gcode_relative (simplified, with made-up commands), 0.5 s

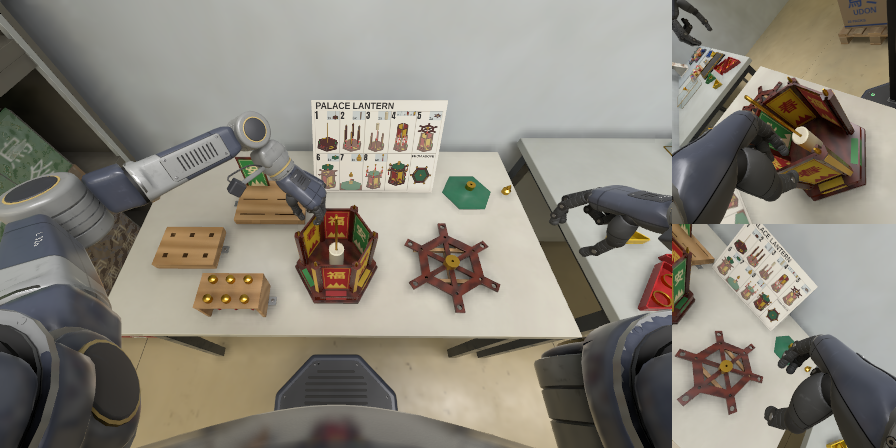R 348 -431 333, 0 1 -100, 97 26 1, 52, tips 15 13 124, 24 80 125, 7 80 125, -10 41 66, -21 39 59. L 460 65 213, 0 -1 -100, 39 92 0, 11, tips 15 -28 124, 15 -66 125, 6 -43 73, -10 -40 63, -21 -39 57. Base. Head 0 57. Camera 103 -1 749, 54 0 -84, 0 -100 0

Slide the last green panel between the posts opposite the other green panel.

T1 G91 G1 X0.0 Y0.0 Z0.0 A0.0 B0.0 C0.0 S52.3
T2 G91 G1 X33.1 Y26.5 Z37.9 A-0.4 B0.1 C18.4 S11.5
T2 M100 (ring) -0.2 -0.4 2.8
T2 M100 (little) 1.2 0.3 1.4
